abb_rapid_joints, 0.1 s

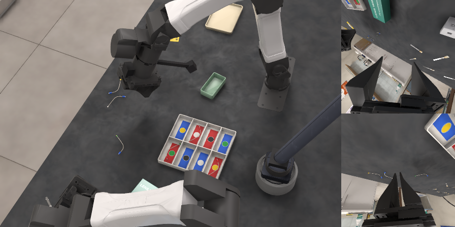R joints 30 11 105 42 88 -10, 380 -118 64, 30 22 -93, -63 77 -3, 9. L joints -12 -2 117 45 47 -20, 368 260 112, 40 -61 -69, 39 79 -48, 75. Camera -13 708 1282, 21 -53 -82, -95 -31 -4
T_ROB_R: MoveAbsJ [29.8,11.3,105.4,41.6,87.9,-9.5], vmax, fine, tool0;
T_ROB_R: g_MoveTo 9.4;
T_ROB_L: MoveAbsJ [-12.4,-2.2,116.7,45.0,47.0,-20.3], vmax, fine, tool0;
T_ROB_L: g_MoveTo 75.0;

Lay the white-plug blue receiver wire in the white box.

T_ROB_R: MoveAbsJ [27.6,15.3,101.1,40.4,92.4,1.5], vmax, fine, tool0;
